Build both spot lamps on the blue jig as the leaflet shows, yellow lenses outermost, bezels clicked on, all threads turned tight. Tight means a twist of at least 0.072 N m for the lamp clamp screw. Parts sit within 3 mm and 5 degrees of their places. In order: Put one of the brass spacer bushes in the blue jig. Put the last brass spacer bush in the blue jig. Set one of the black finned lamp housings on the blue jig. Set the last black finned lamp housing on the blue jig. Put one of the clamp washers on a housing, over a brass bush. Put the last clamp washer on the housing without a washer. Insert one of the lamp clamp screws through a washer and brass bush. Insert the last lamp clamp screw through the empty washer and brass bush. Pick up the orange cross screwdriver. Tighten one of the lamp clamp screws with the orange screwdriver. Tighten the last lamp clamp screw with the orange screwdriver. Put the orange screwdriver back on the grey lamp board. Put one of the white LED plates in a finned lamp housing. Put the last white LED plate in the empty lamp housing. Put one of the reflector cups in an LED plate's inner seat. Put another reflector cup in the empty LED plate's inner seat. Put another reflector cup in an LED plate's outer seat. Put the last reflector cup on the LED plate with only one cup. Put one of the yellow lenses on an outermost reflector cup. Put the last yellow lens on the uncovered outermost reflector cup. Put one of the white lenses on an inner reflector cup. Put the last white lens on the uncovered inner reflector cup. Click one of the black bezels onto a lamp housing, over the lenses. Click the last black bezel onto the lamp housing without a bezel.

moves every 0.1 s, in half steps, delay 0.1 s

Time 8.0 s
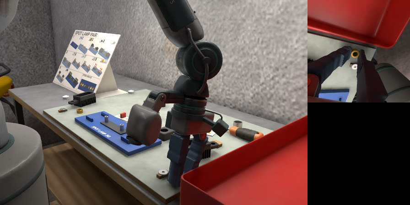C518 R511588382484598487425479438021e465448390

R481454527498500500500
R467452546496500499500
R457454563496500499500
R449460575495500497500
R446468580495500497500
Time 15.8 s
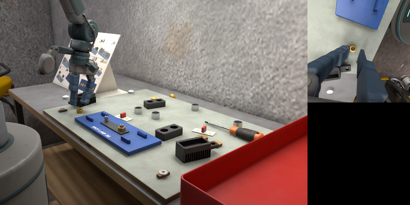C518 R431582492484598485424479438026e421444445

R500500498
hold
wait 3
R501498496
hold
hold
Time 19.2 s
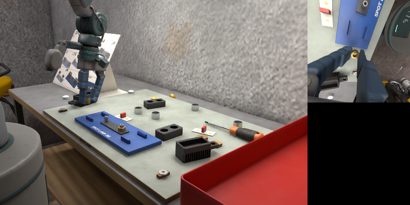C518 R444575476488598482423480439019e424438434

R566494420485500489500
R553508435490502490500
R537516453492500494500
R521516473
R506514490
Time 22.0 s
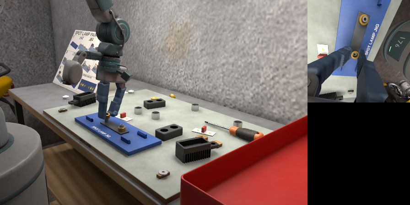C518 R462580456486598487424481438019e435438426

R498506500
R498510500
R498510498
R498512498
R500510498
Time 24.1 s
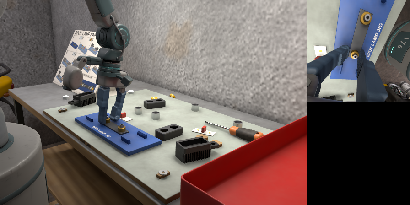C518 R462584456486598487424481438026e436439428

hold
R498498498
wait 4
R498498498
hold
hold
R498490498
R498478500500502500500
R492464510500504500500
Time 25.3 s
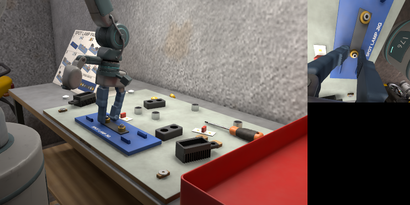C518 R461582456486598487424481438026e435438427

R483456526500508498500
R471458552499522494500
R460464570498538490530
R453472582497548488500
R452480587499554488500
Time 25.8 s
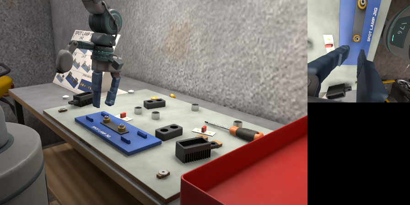C518 R456573467489599487414484452026e428436426

R452486589501558487500
R452490587503558487500
R450494587506558488500
R450496589506560490500
R453500591507560494500
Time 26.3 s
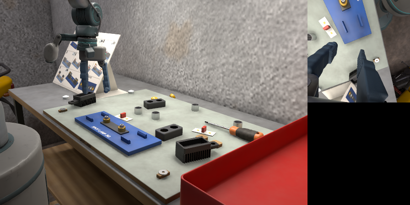C518 R441570494497600492400498509056e418438437

R453506591509558494500
R454512586509554496500
R456518578510546498500
R467522561508532498500
R478522540504518499500
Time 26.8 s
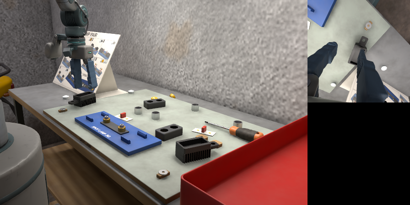C518 R430572515500600498415501552056e414444447

R490518521
R495514507502502502500
hold
hold
hold
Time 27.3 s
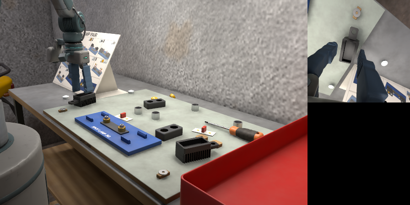C518 R427577521500600499420500559056e413448453

hold
hold
R501498496
hold
R502496498
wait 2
R501508496
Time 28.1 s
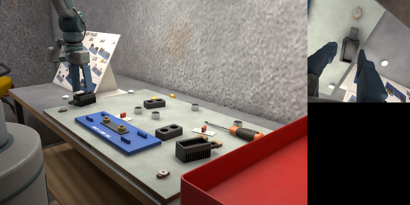C518 R427577521500600500420500559056e414448452

R503520495502498500500
R503526497
R502522498
R500516498
R500510498
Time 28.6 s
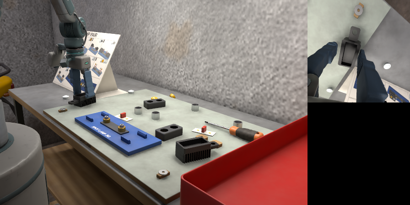C518 R428582521500600500419500559056e414450455

R501504496
R503500495
hold
hold
R499496496500500500480
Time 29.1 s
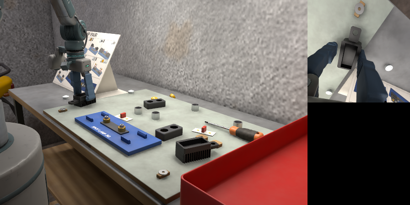C518 R428584521500600500419500559056e415451456

hold
hold
hold
hold
hold
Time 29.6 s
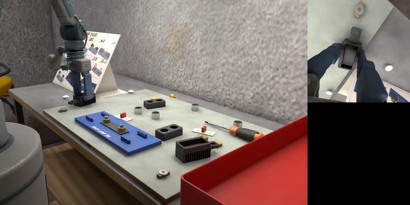C518 R428584521500600500419500559045e415450456

R502488498
R503476493500498500500
R508460480500494500500
R514450462500486502500
R522450442503468505500
R530458426504452507500
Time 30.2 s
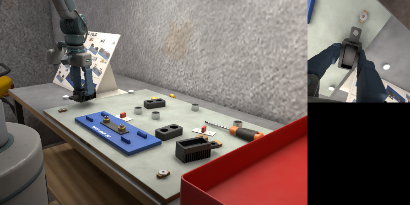C518 R430576515499600501414498551045e416443446

R533466421504446507500
R532474423505446505500
R530482424507446505500
R530486424509444502500
R530488426510446500500
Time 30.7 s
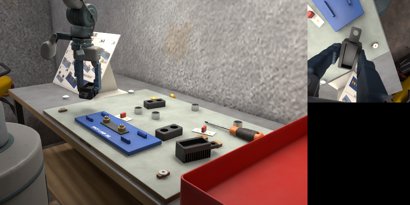C518 R438570497491599505401491508045e419436432

R531490427512448499500
R529494428512448499500
R531498427512450497500
R531502427511452493500
R529508430511456493500
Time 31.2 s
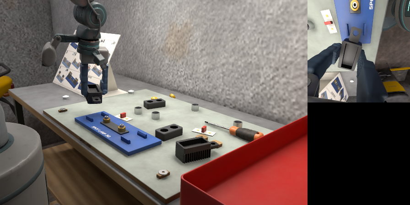C518 R446569477486598511409492458045e421431419

R524516443509468494500
R517520459503482495500
R509518477502492498500
R502514491
R499506496500498498500
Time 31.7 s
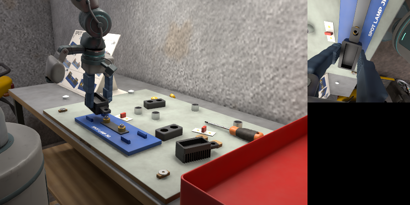C518 R452573464487598515423499437045e424431415

R498498498
hold
hold
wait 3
R498496500
hold
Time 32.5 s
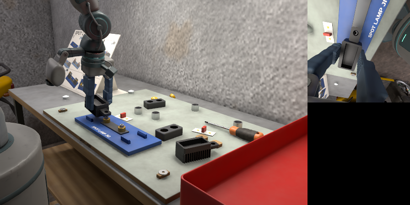C518 R452574464487598514423499436045e425431416

hold
hold
R502502498
R502506500502502502500
R502506500
R500504498
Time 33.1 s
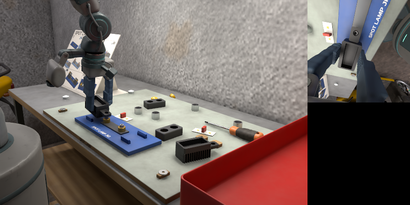C518 R452575464487598515423499436045e426432416

R496502499
R494498501
R497496503
R497498503500500498500
R497502503492500494500
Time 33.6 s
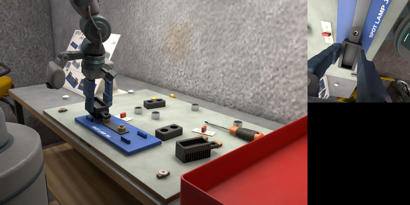C518 R451577465487598515423499437045e427432417

R495506503485498489500
R495508503482498486500
R497508503484500485500
R498504500492500492500
R500502500
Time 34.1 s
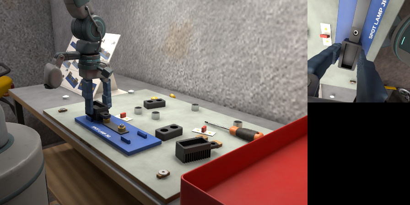C518 R451579465498600501422499437045e424433423

R500502498502498500500
R500502498
R498500498
R498500498
hold
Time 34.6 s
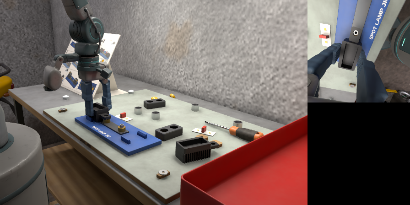C518 R451580465499600500423499437045e425434424

hold
R500496498
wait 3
R498498498500500500510
R500498498500500500509
hold
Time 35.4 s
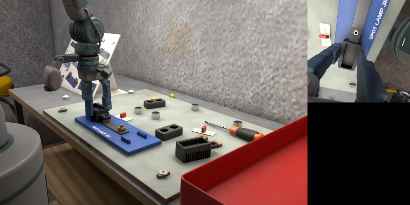C518 R451580465499600500423499437046e425434424

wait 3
R498498498
hold
R497496497
hold
hold
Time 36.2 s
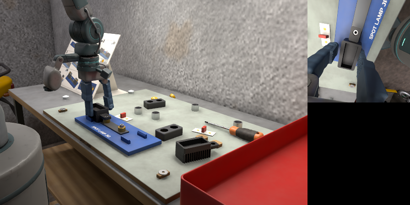C518 R451580465499600500423499437054e425434424

hold
R500488498
R500474498
R502454498
R506440492500504500500
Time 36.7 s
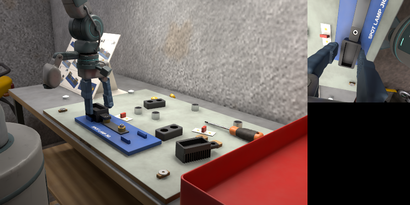C518 R451578465499600500423499437054e423433422

R536442476500520500500
R568454454500538500500
R585470442500554500500
R589480439498564500500
R591488441498570500500
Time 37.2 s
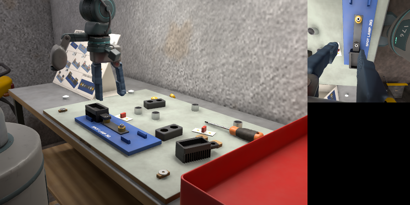C518 R464565456499600501409499459054e421429410

R591494441498574498500
R591500439498576498500
R591502439498576498500
R593506438497576497500
R591510439497576497500
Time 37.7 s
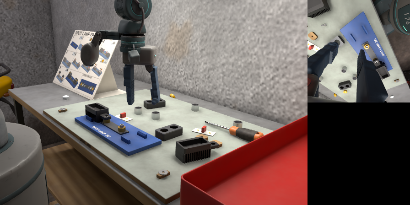C518 R488564440498600501404498526054e432431407

R589514439500574498500
R589518439500572498500
R587524441498566498500
R580532447498558498500
R563536459497540497500
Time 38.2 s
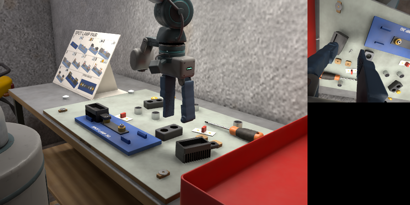C518 R513568424499600500442499581054e448437404

R541536472499520496500
R519528485500508498500
R507516494
R500506500
hold
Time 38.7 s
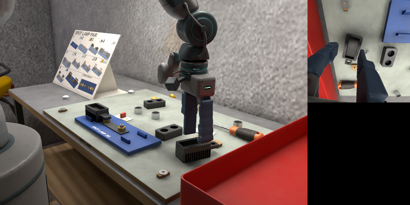C518 R523577417499600500459500591054e459443403

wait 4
R496498501
hold
hold
hold
R498508502500500498500
